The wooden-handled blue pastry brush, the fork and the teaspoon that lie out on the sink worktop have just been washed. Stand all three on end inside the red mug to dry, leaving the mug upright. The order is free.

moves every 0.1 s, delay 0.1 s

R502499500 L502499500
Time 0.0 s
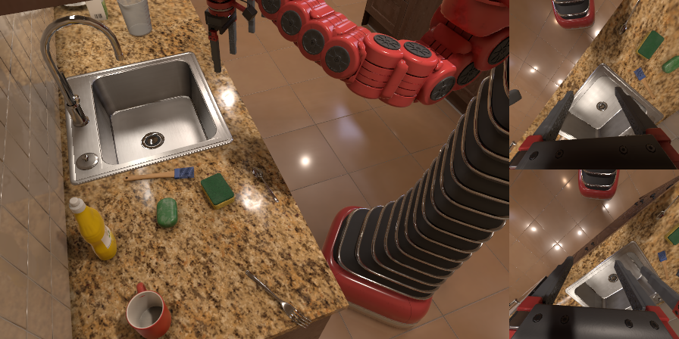C552 R503646496500600500458500409080e551584506 L481653461500600500458500409080e516591427

R502496500 L501496500
R502489500e497490499 L501489500e498489502
R501481500e498481499 L501481500e498481501
R501477500e498476500 L502476500e499476502
R502480500e498479500 L502479500e499478503
R502487500 Le498486503
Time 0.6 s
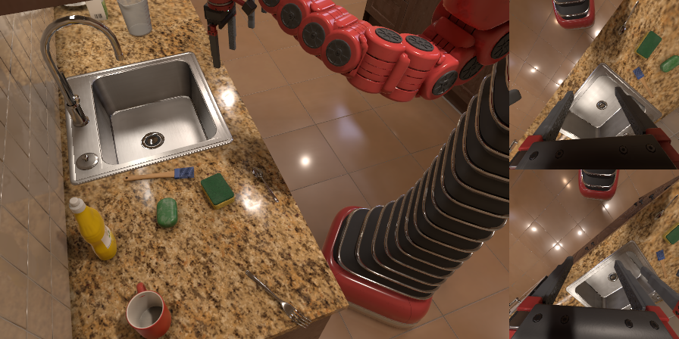C552 R503642496500600500458500409080e551579506 L480649461500600500458500409080e516587427

hold
hold
hold
L502498500
hold
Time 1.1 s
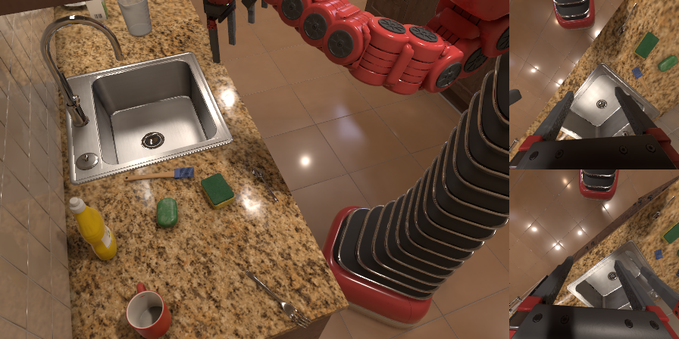C552 R503639496501600500458500409080e551576506 L480646461500600500458500409080e516584427

L502498500500500500462
L499502497
L495507493
L489517485
L482527476
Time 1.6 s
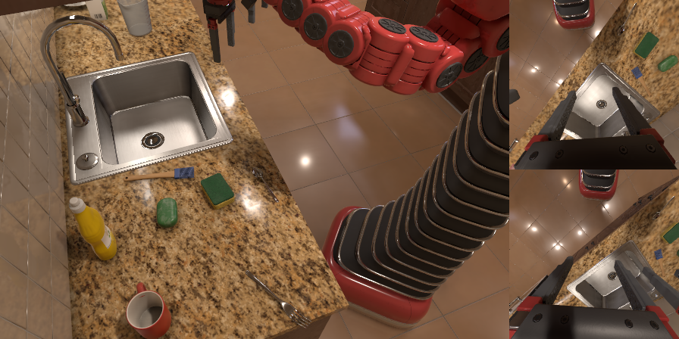C552 R503639496500600500458500409080e551576506 L480647460500600500458500409063e515584427

L476536467
L471541462
L468544459500499503500e485525481
Re498497499 L467546457500496505500e487532479
L466545458500492510500e494531478
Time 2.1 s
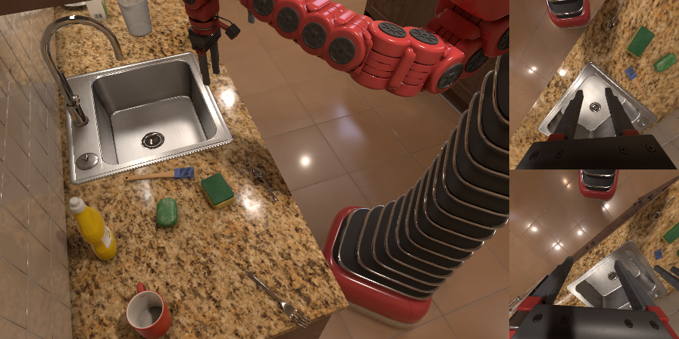C552 R503639496500600500458500409080e551576506 L470661448501600500458500409042e511590421

Re498499500 L465544458499487515500e503532476
Re498500499 L465542459500483519500e508530475
L466542461501480522500
L464540462502479523500
L464539464503479524500
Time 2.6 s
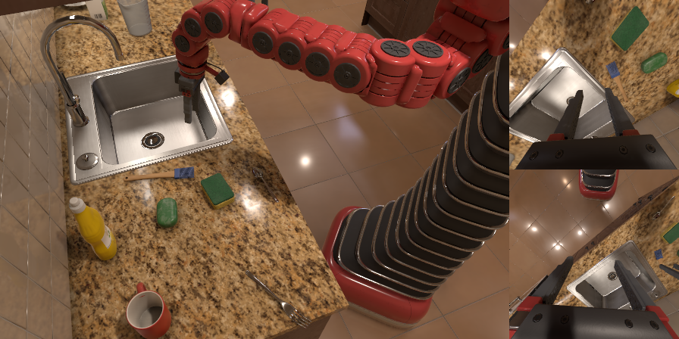C552 R503639496500600500458500409080e551576506 L455680432483599498475494403042e511602411

L465541465504479524500
L465540466506480525500
L469539471506483521500
L473535477505488516500e491528496
R502499501 L480528484504493510500
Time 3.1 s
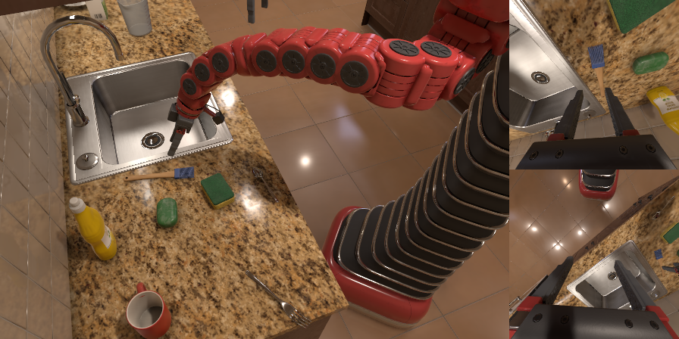C552 R503639496500600500458500409080e551576506 L440697418455589494505496400042e512609406

L487521489
L493512493
hold
R502499500
hold
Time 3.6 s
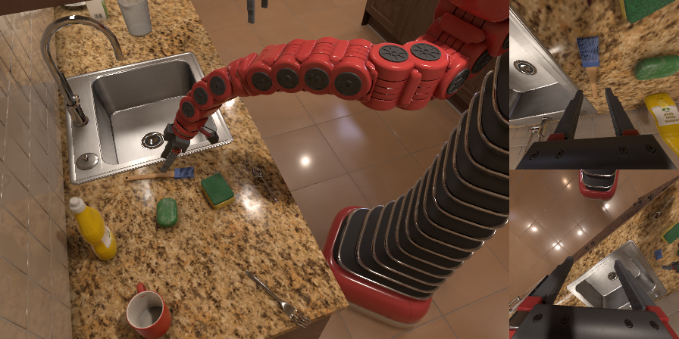C552 R503639496500600500458500409080e551576506 L434705413448585494512500401042e509617404

hold
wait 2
R502499501 L502498501
L503497501
hold
L503497501
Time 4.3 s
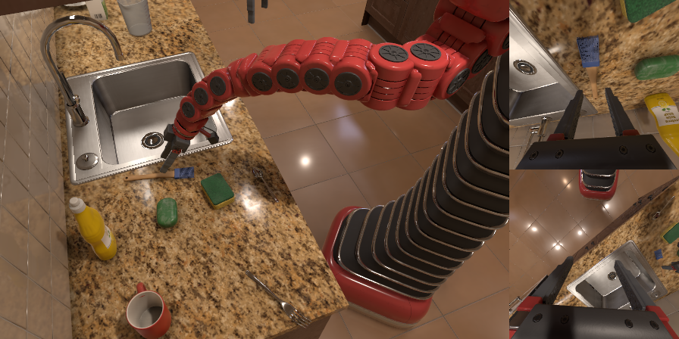C552 R503639496501600500458500409080e551576506 L434705413448585494512500401042e509617404

hold
hold
hold
L500502500
L498506500
L496513501
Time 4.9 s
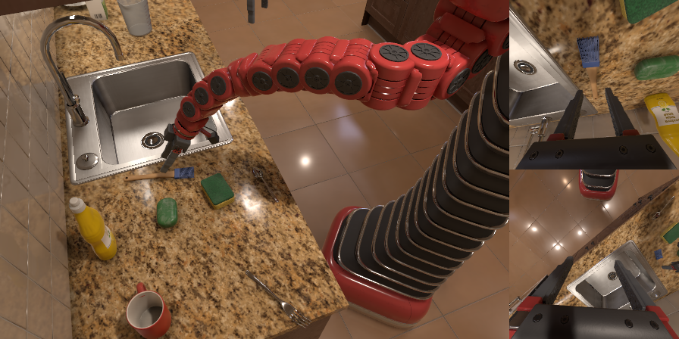C552 R503639496500600500458500409080e551576506 L434706413448585494512500401042e509617404

L495518501
L495522500
L495523499
L496521499
L497517498
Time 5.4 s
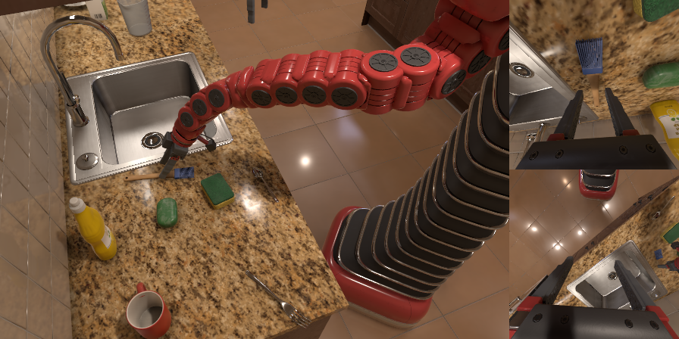C552 R503639496500600500458500409080e551576506 L431714413448585494512501401042e508627405

L500513499
L500506499
hold
L503501501
hold
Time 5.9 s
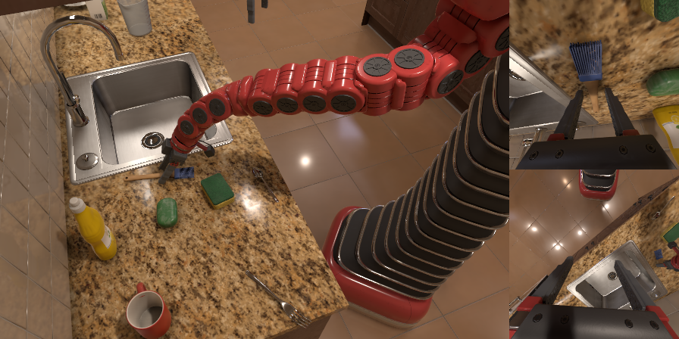C552 R503639496500600500458500409080e551576506 L430718412448585494512500401042e508634405

L503499501500500500460
L502498501500500500460
L502498501500500500460
L502498501500500500463
hold
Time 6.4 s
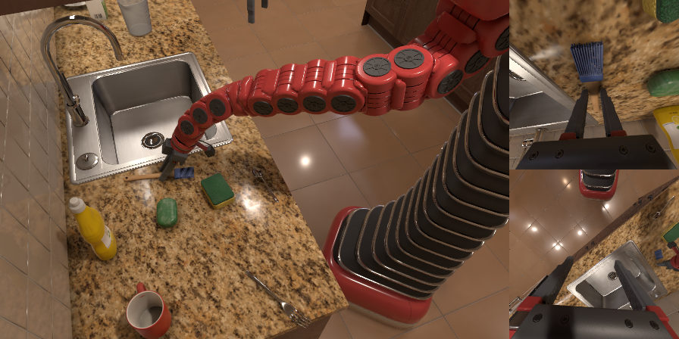C552 R503639496500600500458500409080e551576506 L430719413448585494512500401021e508634406

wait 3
L502490499
L502481496499501501500
L503467486496504500500
L505457473492508499500
L506451459486515498500
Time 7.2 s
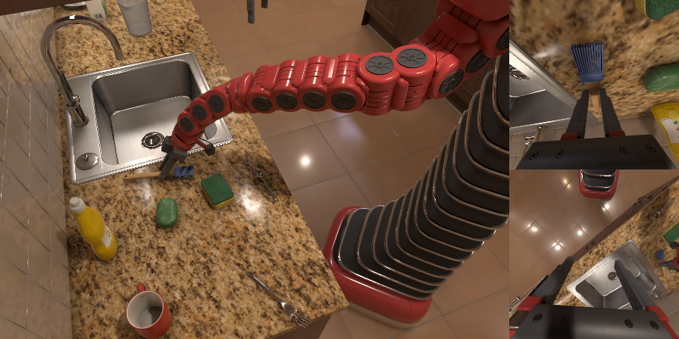C552 R503639496501600500458500409080e551576506 L431715412447585494510499401020e508629404

L507450449479522497500e502452478
L508453443474527495500e509466472
L508457442471530493500e514480468
L508461440470532492500e512485468
L508463438470532491500e510482470
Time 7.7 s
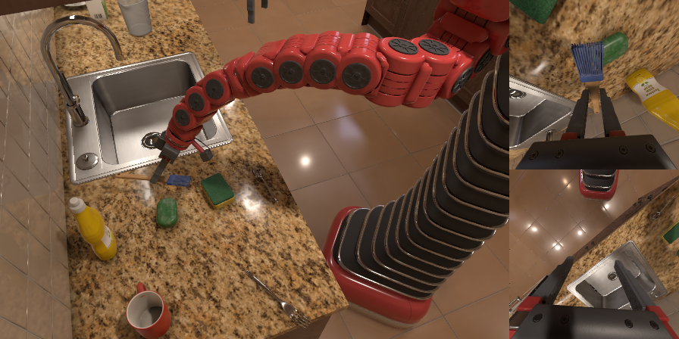C552 R503639496501600500458500409080e551576506 L433697393448584485481472406020e509609396

L509465437471531490500e509483470
L509467437471530490500e513492467
L509469436472530489500e516502462
L510470434472529488500e516502463
L509471434473529487500e514504464
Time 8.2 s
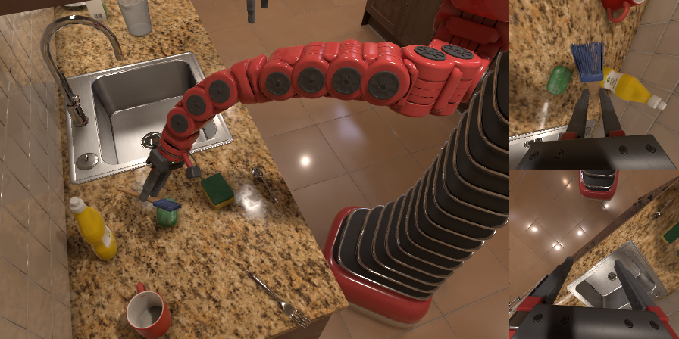C552 R503639496501600500458500409080e551576506 L436684367451583473441445441020e515604382

L510473432473528486500e510501467
L509473432473528486500e507500469
L511476432472528484500e505498472
L510476433472529483500e503499473
L510478433473528482500e502500474
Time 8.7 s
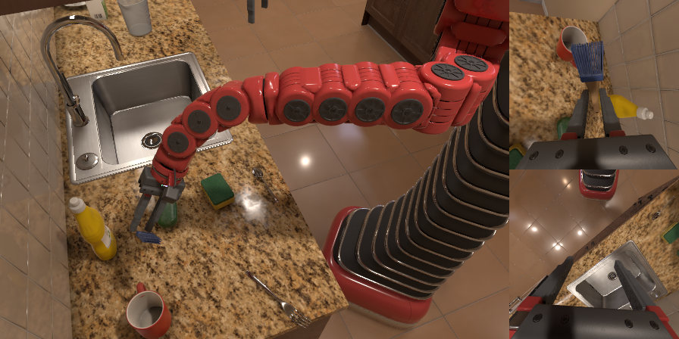C552 R503639496501600500458500409080e551576506 L439674340453579461416446491020e520605368

L511480432475526482500e501499472
L511483432477523483500e500498472
Re498497499 L510485437482518487500e500503473
Re498497499 L509490446487513490500e499504476
L508493460492508494500
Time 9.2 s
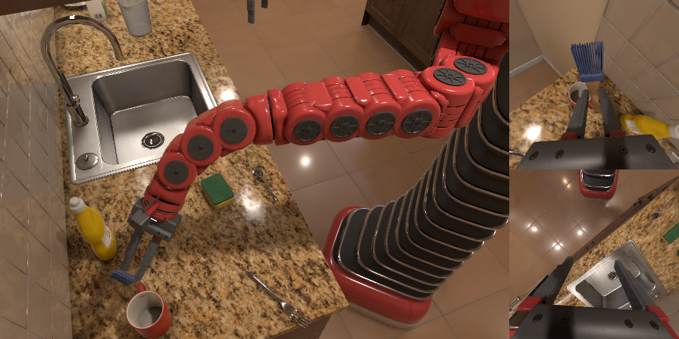C552 R503639496500600500458500409080e551576506 L442667315456576452411469534020e521604356

L505494473
hold
L502497495
hold
hold
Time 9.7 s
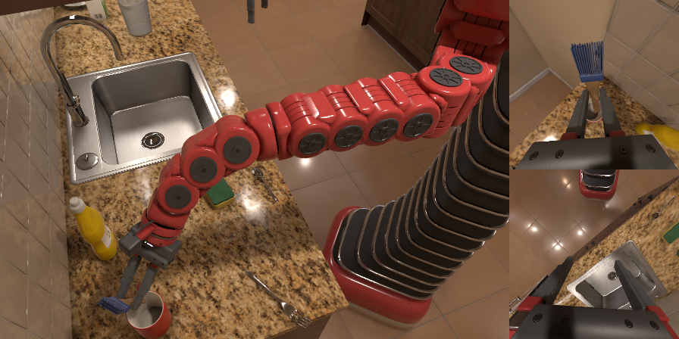C552 R503639496500600500458500409080e551576506 L443665301457574449413479544020e521604351

R502498500
hold
L502501501
L502507501
L502517502
L502527501
L503534501e496528502
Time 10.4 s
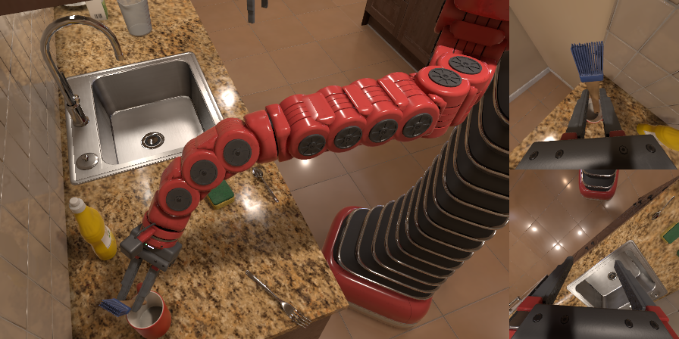C552 R503638496500600500458500409080e551576506 L443667301457574449413479544020e520605351

L503538502e496532503
L502539501e496536505
L502537501
L502533501
L503528502
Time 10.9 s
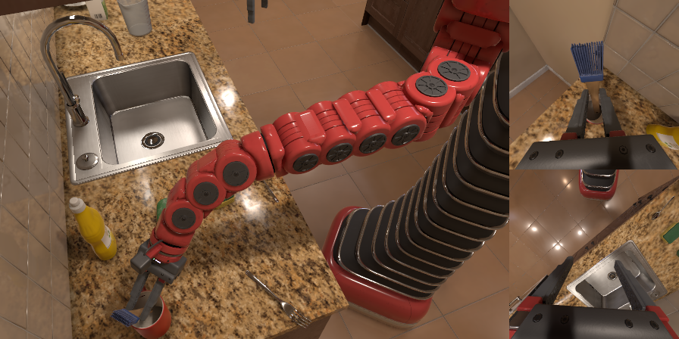C552 R503638496500600500458500409080e551576506 L443683301457575449413479544020e519616352

L503519501
L502511501
L502506500500500501517
hold
hold
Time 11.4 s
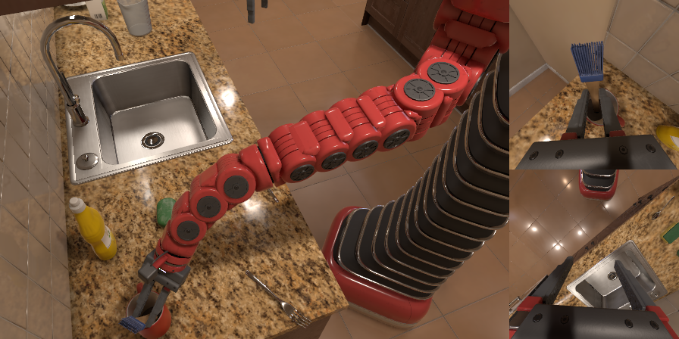C552 R503638496500600500458500409080e551576506 L444691301457574449413479544020e518623353

L502498501500500500500
hold
hold
L503498501
hold
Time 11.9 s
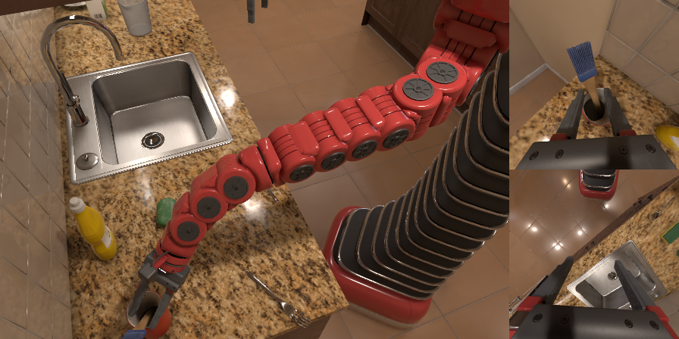C552 R503639496500600500458500409080e551576506 L443692301456574449413479544037e518624353

hold
hold
hold
hold
hold
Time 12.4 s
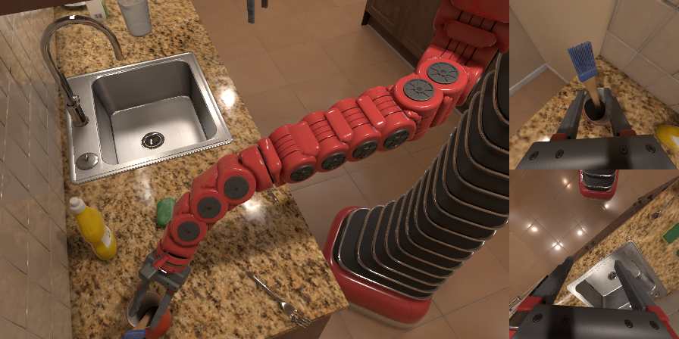C552 R503639496500600500458500409080e551576506 L444692301457574449413479544037e518624353

L502498502
hold
hold
hold
L505492504
L509485508e511499501
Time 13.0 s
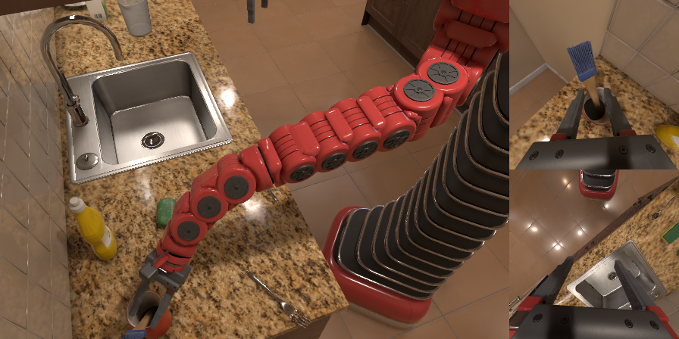C552 R503639496501600500458500409080e551576506 L444692301457574449413479544037e518624353

L517477514e522496502
L524472518500499500500
L528472520501497499500
L528478518503494499500
L525485515504492498500
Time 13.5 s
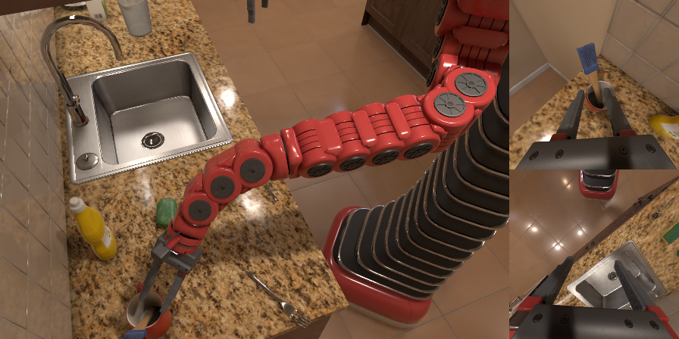C552 R503638496501600500458500409080e551576506 L451683307457575449412479543037e527622354

L523490513505491498500e508507515
R501499500 L521489513504491498500e502520526
L529493513506486497505e494530539
L541498514509476495500e484529546
L553506517512467493500e479521541
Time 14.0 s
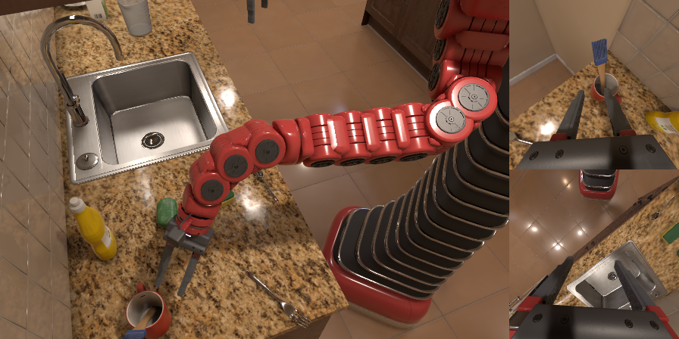C552 R503639496501600500458500409080e551576506 L458679312464578449408478532037e531625362

L558513520512462491500e480512530
L558515520510460490500e482506519
R502499499 L557518518507460490500e484505511
L556520517505459490500
L555524516502459489500
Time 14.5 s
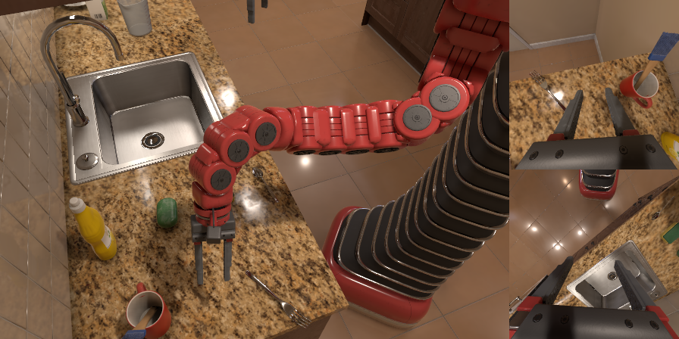C552 R503638496500600500458500409080e551576506 L481685319500588453404488477042e525631374

L554527514500461489500
L553532512499463489500
L550534510498469491500
L544535507498479493500
L535530506499488496500
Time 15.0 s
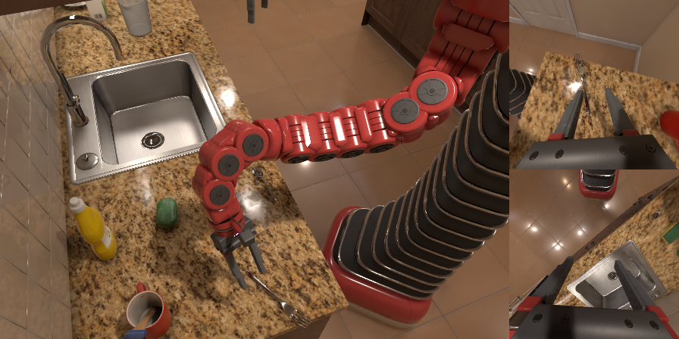C552 R503639496500600500458500409080e551576506 L501697324533586462426499433042e522637374

L524523504499494498500
L514513502
L508506501
hold
hold
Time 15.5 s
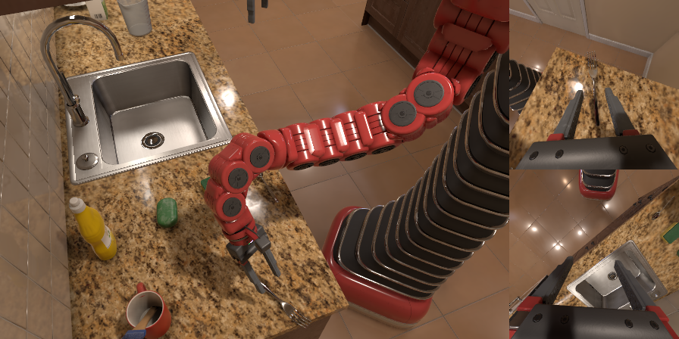C552 R503639496500600500458500409080e551576506 L509705325538585463431500427042e524645376

hold
L501498501
L501499501
L502502500
L502507499
L503513498
L504518497
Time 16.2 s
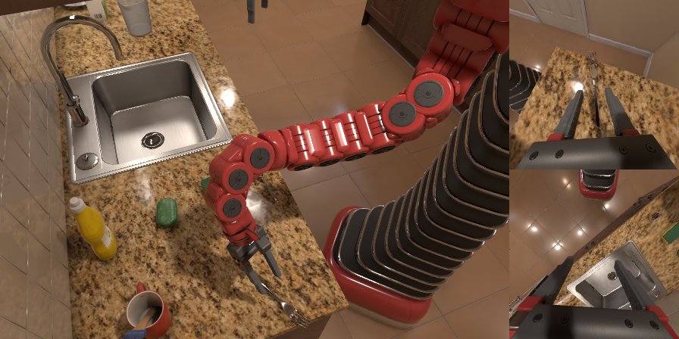C552 R503639496501600500458500409080e551576506 L509706325539585463431500427042e525646376

L505521497
L505522496
L505520497
L504517498
L503512499
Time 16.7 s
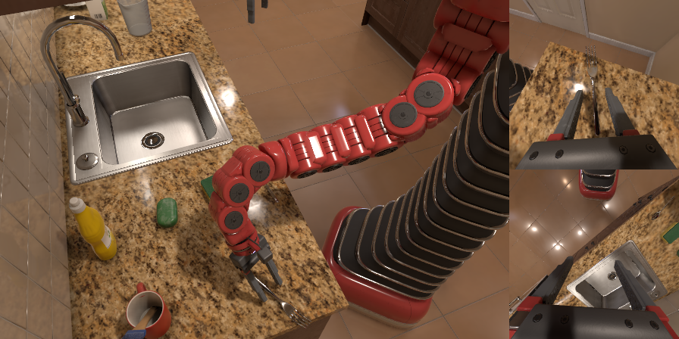C552 R503639496500600500458500409080e551576506 L510715323539585463431500427042e526650373

L502507499
hold
L502500500
hold
L502499501500500500460
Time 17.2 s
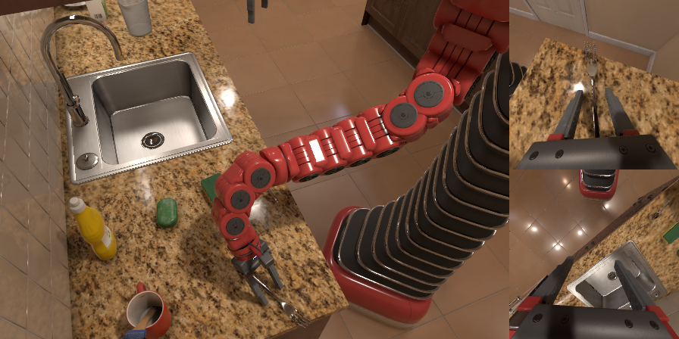C552 R503639496501600500458500409080e551576506 L511718323538585463431500427042e526651372

L501499500500500500460
L501499500500500500460
hold
hold
L502498501
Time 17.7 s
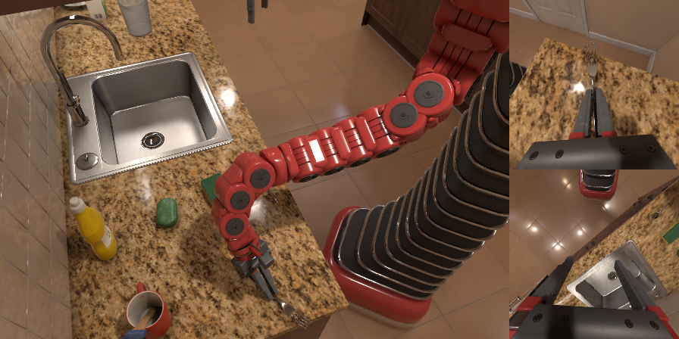C552 R503639496500600500458500409080e551576506 L511719323539585463431500427007e526651372

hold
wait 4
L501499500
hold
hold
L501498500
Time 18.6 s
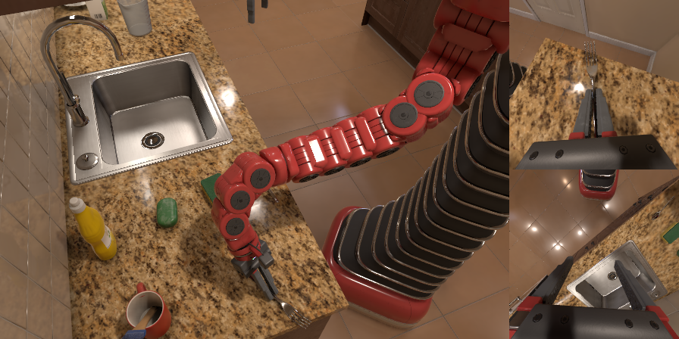C552 R503639496501600500458500409080e551576506 L511719323539585464431500427007e526651372

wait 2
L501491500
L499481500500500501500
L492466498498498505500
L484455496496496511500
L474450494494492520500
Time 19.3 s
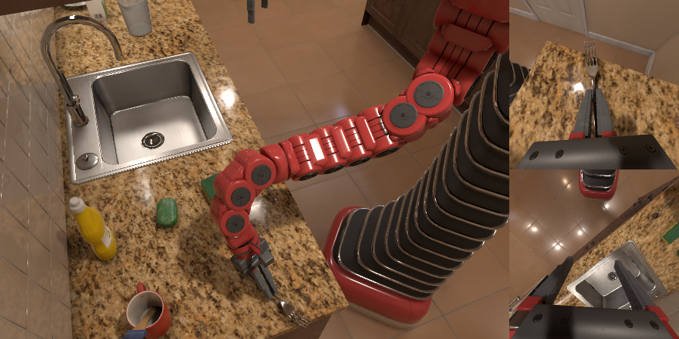C552 R503639496501600500458500409080e551576506 L510714322537585463432499427007e526650373

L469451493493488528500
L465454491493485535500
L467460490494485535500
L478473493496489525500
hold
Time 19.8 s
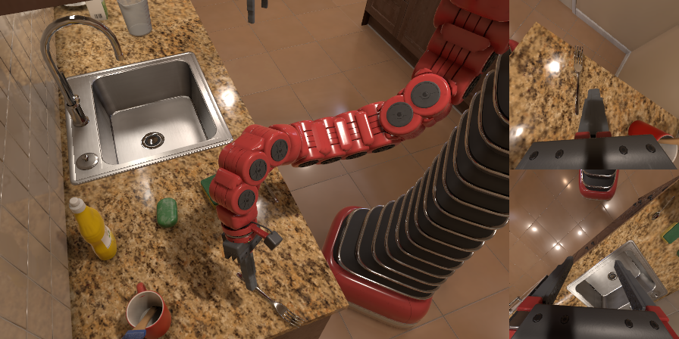C552 R503639496501600500458500409080e551576506 L497696319510591460450470419000e527644378

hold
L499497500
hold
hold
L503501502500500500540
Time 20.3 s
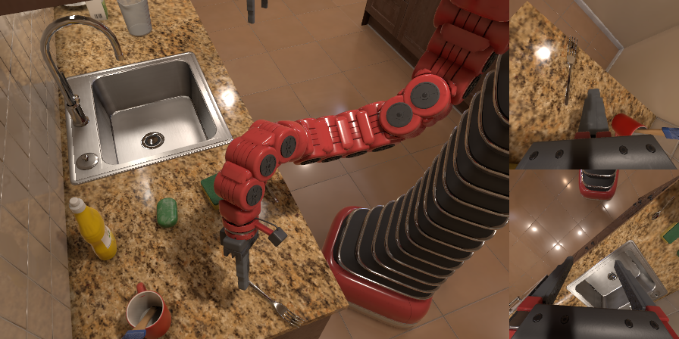C552 R503639496501600500458500409080e551576506 L494693318502591459458463417000e528644378

L505504503500500499540
L508508505501501496540
L510511506501503491527
L513515507502505484500
L515517509504507478500
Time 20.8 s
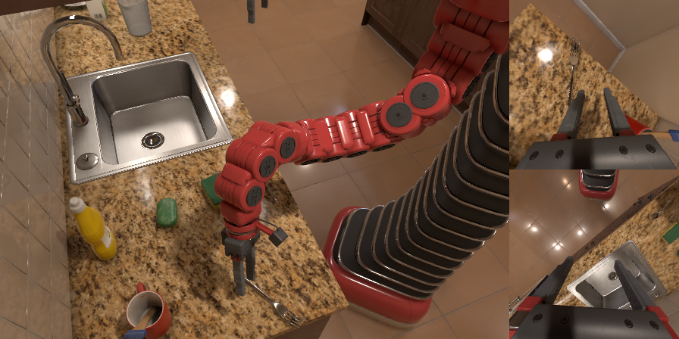C552 R503639496500600500458500409080e551576506 L495695319504591459456465417036e528645379

L516517509506509473500
L517516508507509471500
L516515506507508474500
L516518506507506480500
L514520504505503488500
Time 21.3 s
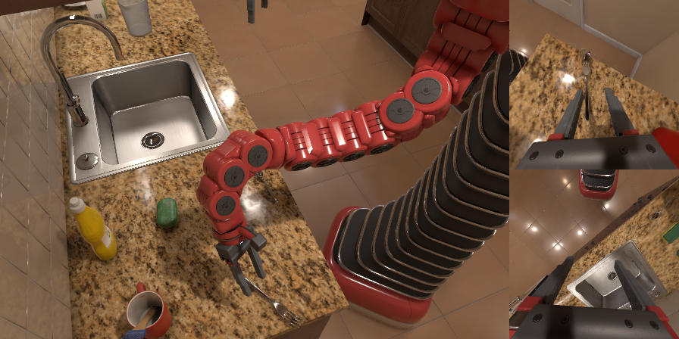C552 R503639496500600500458500409080e551576506 L501703323532587463438490422042e522642372

L512523502
L509524500
L508525500
L506522499
L505519498
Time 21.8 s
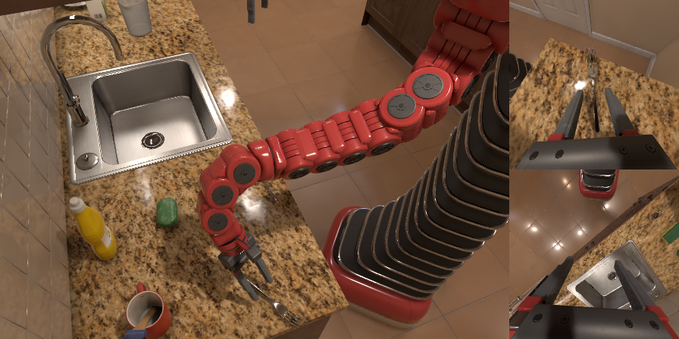C552 R503639496500600500458500409080e551576506 L505712323541585466436500424042e520642367

L504514499
L504509500500500500460
L502504500500500500460
L502500500500500501460
L501498500500500501465
